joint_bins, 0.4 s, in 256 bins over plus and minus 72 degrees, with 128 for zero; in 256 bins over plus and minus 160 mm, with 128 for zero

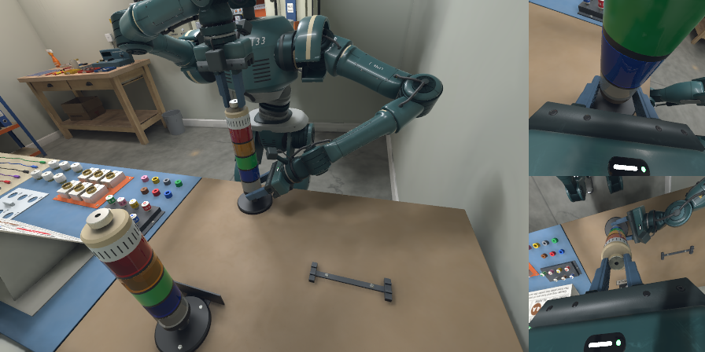R joints 112 -4 -84 74 -69 100 -100, 392 104 319, -2 1 -100, -4 100 1, 25. L joints 51 64 -81 113 -59 29 -70, 390 107 52, 14 -85 -50, -99 -16 -1, 56. Torso joints 374. Base. Camera 856 391 500, -71 -37 -60, -37 92 -13

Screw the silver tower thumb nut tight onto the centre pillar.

136 129 118 128 138 120 214 47 128 128 128 128 128 128 128 106 127 128 128 128
